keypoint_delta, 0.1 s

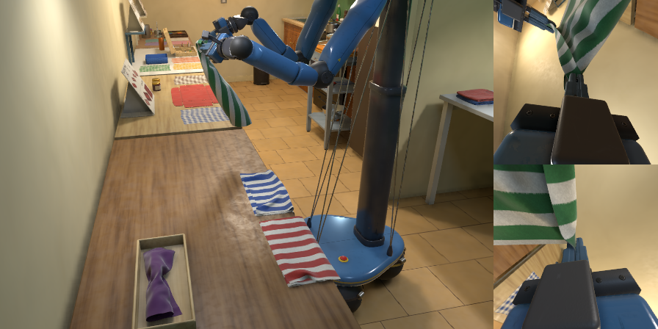R -189 257 1784, -89 43 -18, -42 -90 -8, 5. L -158 250 1555, -60 13 79, -51 69 -51, 2. Base. Camera 1540, -1 42 91, 100 2 0

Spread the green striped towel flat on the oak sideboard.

R503498502497496499501505500 L503498502503496502498503497 B500500500
